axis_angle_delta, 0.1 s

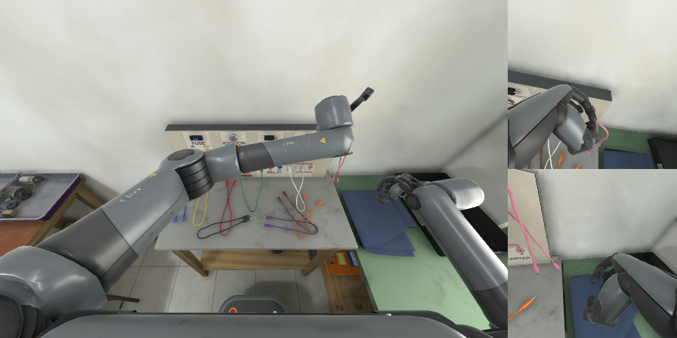R 473 -463 165, 12 35 -93, 82 -57 -11, 10, tips 17 28 108, 26 65 109, 6 44 75, -13 40 67. L 596 -301 339, 6 -73 -69, -92 -31 25, 0, tips 17 -38 108, 24 -51 109, 6 -45 63, -14 -43 57. Base. Head 0 49. Camera 129 -1 700, 66 0 -75, 0 -100 0

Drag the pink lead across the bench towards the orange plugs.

right position: 0.0 0.1 0.0; gripper: 1.1; thumb: 0.0 -0.1 0.0; index: 0.0 0.0 0.0; middle: 0.0 0.0 0.0; ring: 0.0 0.0 0.0
left position: -1.8 0.4 -3.5; rotation: 0.72 0.01 0.70 0.7; thumb: 0.1 -0.6 -0.3; index: 0.0 0.6 -0.4; middle: 0.0 0.0 0.0; ring: 0.0 0.1 0.1
base: 0.0 0.0 0.0
head: 0.1 0.0
